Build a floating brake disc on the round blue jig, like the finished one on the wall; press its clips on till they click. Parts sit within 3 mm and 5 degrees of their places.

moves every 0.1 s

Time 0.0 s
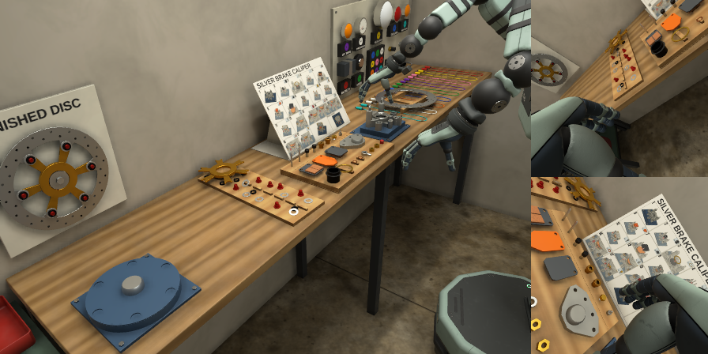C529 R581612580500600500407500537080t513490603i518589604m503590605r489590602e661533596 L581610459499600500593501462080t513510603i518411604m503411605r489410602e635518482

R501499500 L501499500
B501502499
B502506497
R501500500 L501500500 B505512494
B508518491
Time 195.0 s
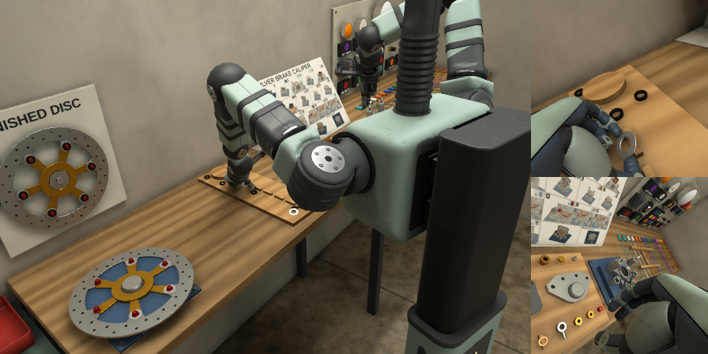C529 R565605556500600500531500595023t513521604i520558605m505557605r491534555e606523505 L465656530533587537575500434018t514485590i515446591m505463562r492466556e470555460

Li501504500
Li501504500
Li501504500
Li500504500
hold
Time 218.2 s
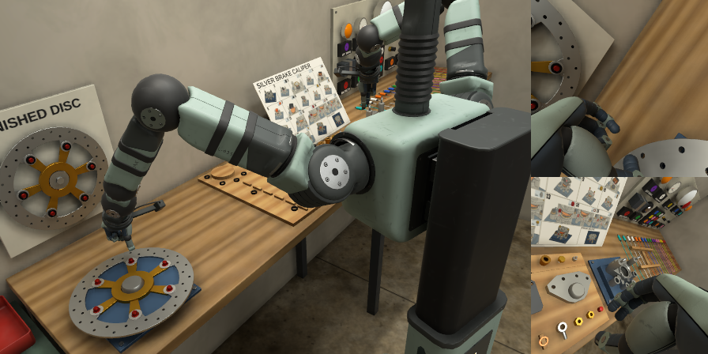C529 R564605556500600500531500595023t513521604i520558605m505557605r491534555e606523505 L396646451500600500565500424019t514482591i514439592m505463562r492466555e449544406

L518498547500504500500
L518499548500504500500
L517499548500505500500
L517499548501505500500
L518499548501505500500
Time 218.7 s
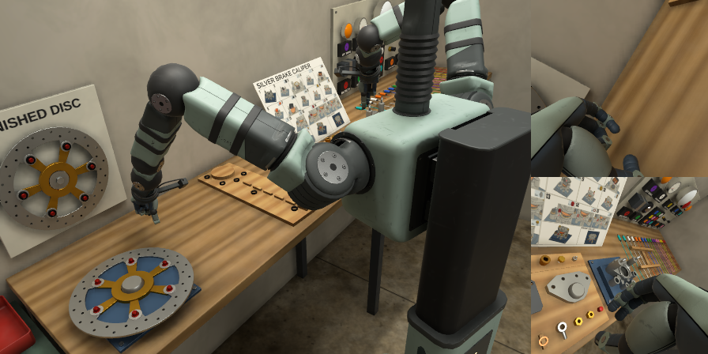C529 R565605556500600500531500595023t513521604i520558605m505557605r491534555e606523505 L406646478500600500558500418019t514483591i514439592m505463562r492466555e451545423

L517499548500505500500
L517500548500504500500
L518500548500504500500
L518499547500505500500
L517499547501505500500
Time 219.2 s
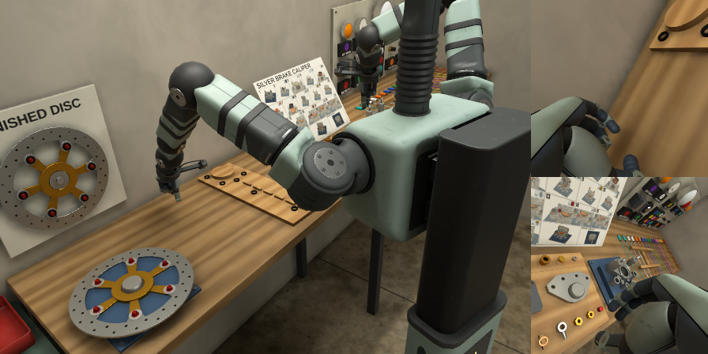C529 R565605556500600500531500595023t513521604i520558605m505557605r491534555e606523505 L416646505501600499550499413019t514483591i514439592m505463562r492466555e456549441

L516499547501504501500
L517499547500504501500
L517499548500505500500
L517500548500505500500
L517500547501505500500
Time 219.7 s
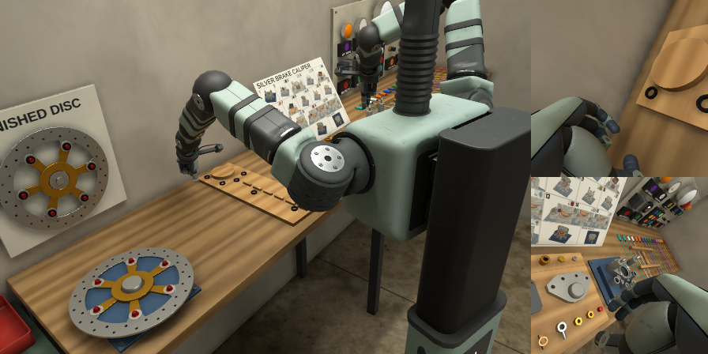C529 R565605556500600500531500595023t513521604i520558605m505557605r491534555e606522505 L425646532500600499542499409019t514483591i514439592m505463562r492466555e464558457

L515502543501504500500
L513504537500503500500
L510508526500503500500
L506511514
L503507505
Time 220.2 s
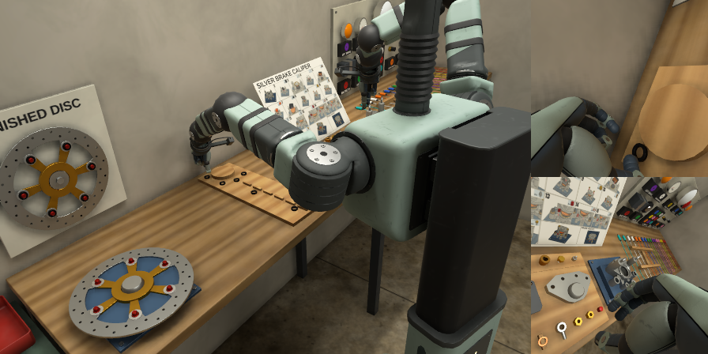C529 R565605556500600500531500595023t513521604i520558605m505557605r491534555e607522505 L432649549500600499537499407019t514483591i514439592m505463562r492466555e470573467

L501502500
hold
hold
hold
hold
L500499498
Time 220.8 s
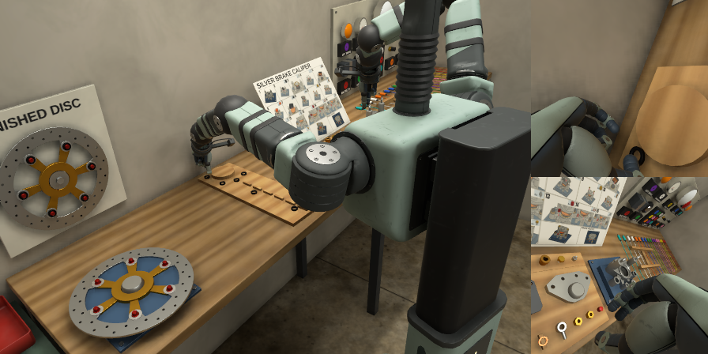C529 R565605556500600500531500595023t513521604i520558605m505557605r491534555e607522505 L432650550500600499537499407019t514483591i514439592m505463562r492466555e470574467

L499499497
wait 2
L501499498
hold
L500501497
L498506496
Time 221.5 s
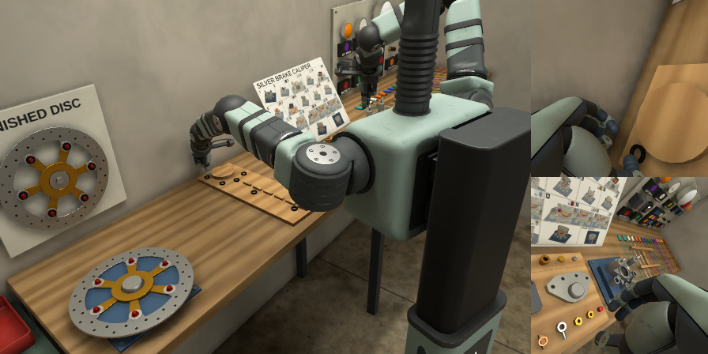C529 R565605556500600500531500595023t513521604i520558605m505557605r491534555e607522505 L432651549500600499537499407019t514483591i514439592m505463562r492466555e470574467

L498510495
L498512496
L499512497
L500511498
L501506499
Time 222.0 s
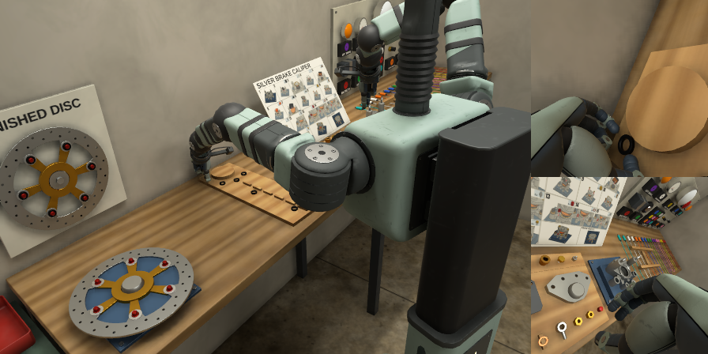C529 R565605556500600500531500595023t513521604i520558605m505557605r491534555e607522505 L431657549500600500537500407018t514483591i514440591m505463562r492466555e469579467

L502505498
hold
Li499498501
hold
Lt501497500i500502501
Lt501495500i500504501
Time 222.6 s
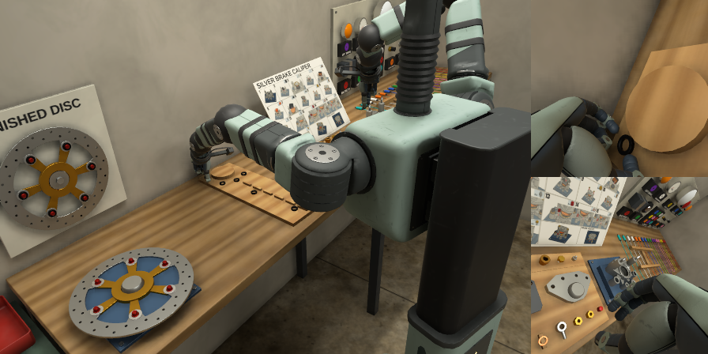C529 R565605556500600500531500595023t513521604i520558605m505557605r491534555e606523505 L431657549500600500537500407018t514483590i514440590m505463562r492466555e469580467

hold
Li500504501
Lt500497500i500504501
hold
Lt500498500i500504501
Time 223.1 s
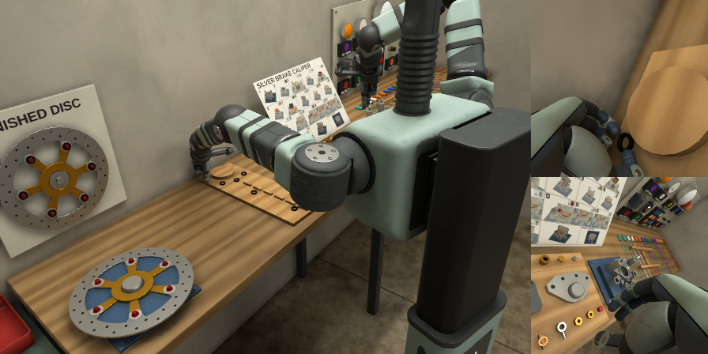C529 R565605556500600500531500595023t513521604i520558605m505557605r491534555e606523505 L430657549500600500537501407012t514477590i514443591m505463562r492466555e469580467

Lt500497500i500504501
Li500504501
L503505495t500497500i500505500
hold
Lt500498500
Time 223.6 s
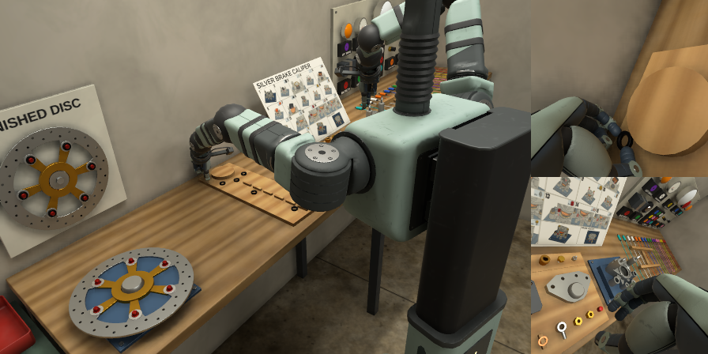C529 R565605556500600500531500595023t513521604i520558605m505557605r491534555e607522505 L430657549500600501537501407007t514474591i514445591m505463562r492466555e469579467

Lt500501500i500501500
Lt501498498i501505498m500500499r500500499
Lt501494497i502508497m500500497r500500497
Lt501493497i502509497
L502502497t501493497m500500497
L502498497m500500497r500500498
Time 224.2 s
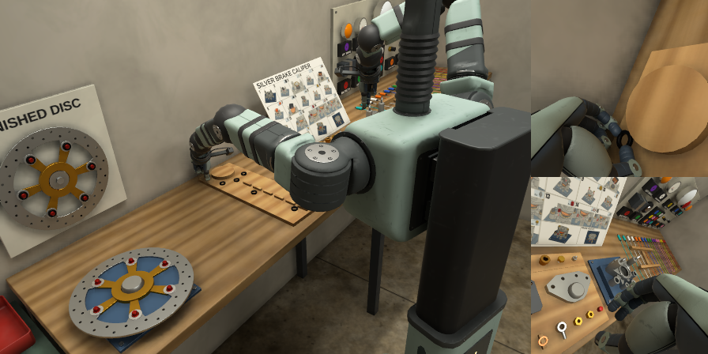C529 R565605556500600500531500595023t513521604i520558605m505557605r491534555e607523505 L430657549500600500537500407006t515473590i515446590m505463559r492466552e469580467

L502492497r500500498
L501483497t501492497i501509497m500500497r500500498
L499477491500499500500r500500498
L496476478500495500500
L492480464500492501500m500500498r500500498
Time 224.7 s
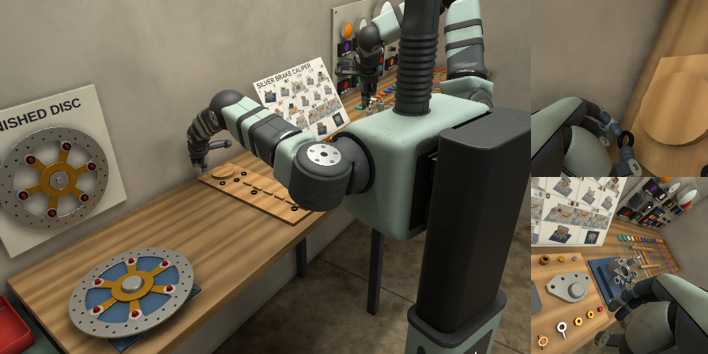C529 R565605556500600500531500595023t513521604i520558605m505557605r491534555e607522505 L430649544500600499540499408006t515473590i515447591m506463555r492466550e468568464

L489489454500491500500
L488497449500490500500
L488500448500490500500t501491496m500499499r500499499e486478473
L488499448500490500500
L488499448500489500500
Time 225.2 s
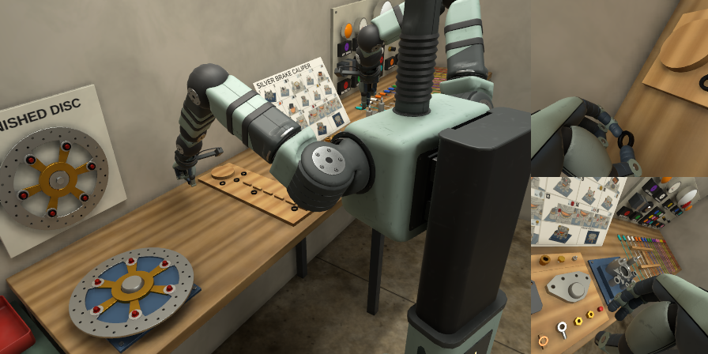C529 R565605556500600500531500595023t513521604i520558605m505557605r491534555e607523505 L422646518500600500556500417006t515473590i515447591m505462553r492465548e461551449

L488499448499490500500
L488499448499490500500r499499499
L488499449500490500500
L488499449500490500500
L488499449500490500500
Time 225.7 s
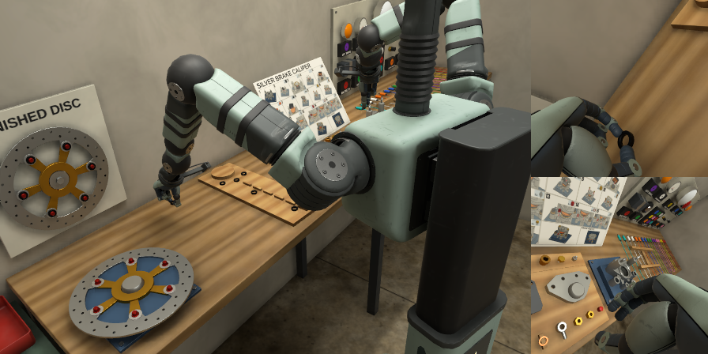C529 R565605556500600500531500595023t513521604i520558605m505557605r491534555e606523505 L414646489500600500572500430006t515473590i515447591m505462553r491464547e456543433

L488499449500489500500
L488498449499489500500
L488498449499490500500
L489499449500490500500
L489499449500490500500
